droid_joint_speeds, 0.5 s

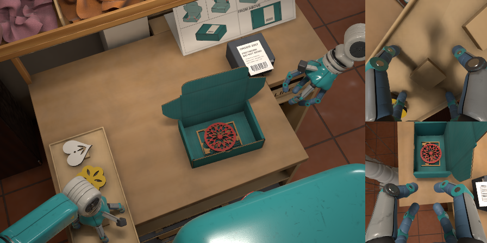R joints 66 82 -59 120 117 -60 95, 389 -218 193, 1 57 -82, 67 -62 -42, 40, tips 0 -27 124, 26 0 123, 0 27 123, -26 0 123. L joints 53 90 -78 133 -107 65 -121, 298 373 17, 1 0 -100, -100 -1 -1, 111, tips 0 62 124, 62 0 124, 0 -62 123, -62 0 123. Torso joints 468. Base. Camera -56 225 1168, 43 -13 -89, -33 -94 -2

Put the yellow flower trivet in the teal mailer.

[0.00, 0.00, 0.00, 0.00, 0.00, 0.00, 0.00, 0.68, 0.000, 0.000, 0.000, 0.000, 0.000, 0.000, 0.000, 0.000, 0.000, 0.000, 0.000, 0.000, 0.04, 0.05, 0.03, 0.04, 0.07, 0.03, -0.02, 0.11, 0.000, 0.000, 0.000, 0.000, 0.000, 0.000, 0.000, 0.000, 0.000, 0.000, 0.000, 0.000, 0.000, 0.000, 0.000, 0.000]
